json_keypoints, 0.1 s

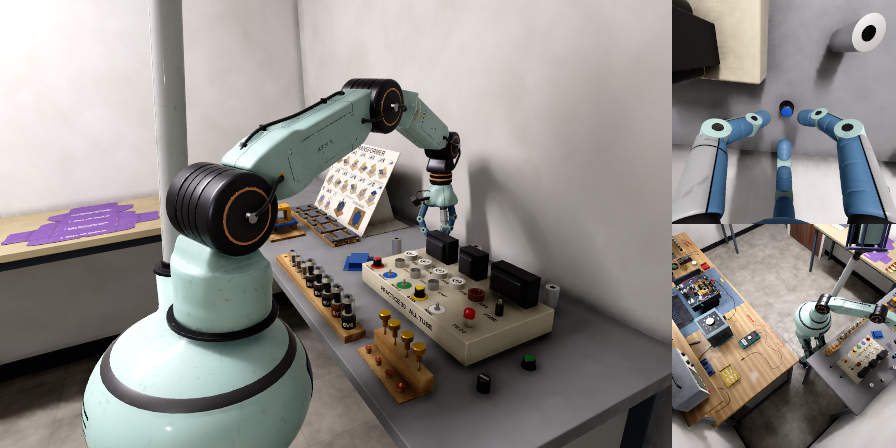R 598 279 69, -1 -1 -100, 41 91 -1, 37, tips 0 -26 147, 23 13 147, -23 13 147. Base. Camera -104 -574 493, 39 86 -33, 90 -43 -5
{"arm": {"points": [599.0, 279.9, 188.8, 586.2, 253.0, 69.0, 609.6, 305.1, 68.5], "thumb": [0.0, -26.3, 146.9], "index": [23.1, 13.1, 146.9], "middle": [-23.1, 13.5, 146.6]}, "base": [0.0, 0.0, 0.000]}

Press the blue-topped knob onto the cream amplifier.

{"arm": {"points": [599.7, 280.3, 167.6, 588.1, 253.9, 47.6, 611.5, 305.9, 47.5], "thumb": [0.0, -26.6, 146.9], "index": [23.5, 13.2, 147.0], "middle": [-22.9, 13.5, 146.8]}, "base": [-0.1, 0.1, 0.000]}
